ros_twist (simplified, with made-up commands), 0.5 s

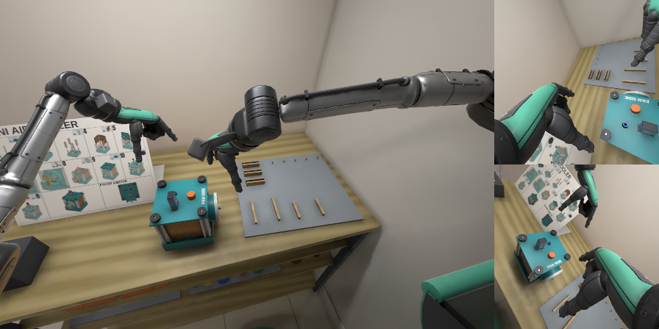R 429 -43 270, 0 0 -100, 89 45 0, 72, tips 15 -12 123, 15 106 124, 6 43 74, -10 41 66, -22 39 60. L 582 123 262, -13 -11 -98, -65 76 0, 72, tips 15 12 123, 15 -106 123, 6 -44 74, -9 -40 66, -22 -39 59. Base. Head -14 41. Camera 94 -20 605, 71 -18 -68, -23 -97 1

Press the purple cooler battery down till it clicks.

right_twist: {linear: {x: 0.030, y: -0.027, z: -0.033}, angular: {x: 0.07, y: 0.07, z: 0.12}}
right_gripper: {position: 0.072}
right_thumb: {thumb_x: 0.000, thumb_y: 0.000, thumb_z: 0.000}
right_index: {index_x: 0.000, index_y: 0.000, index_z: 0.000}
right_middle: {middle_x: 0.000, middle_y: 0.000, middle_z: 0.000}
right_ring: {ring_x: 0.000, ring_y: 0.000, ring_z: 0.000}
right_little: {little_x: 0.000, little_y: 0.000, little_z: 0.000}
left_twist: {linear: {x: 0.000, y: 0.000, z: 0.000}, angular: {x: 0.00, y: 0.00, z: 0.00}}
left_gripper: {position: 0.072}
left_thumb: {thumb_x: 0.000, thumb_y: 0.000, thumb_z: 0.000}
left_index: {index_x: 0.000, index_y: 0.000, index_z: 0.000}
left_middle: {middle_x: 0.000, middle_y: 0.000, middle_z: 0.000}
left_ring: {ring_x: 0.000, ring_y: 0.000, ring_z: 0.000}
left_little: {little_x: 0.000, little_y: 0.000, little_z: 0.000}
cmd_vel: {linear: {x: 0.000, y: 0.000}, angular: {z: 0.000}}
head: {pan: 0.00, tilt: 0.00}
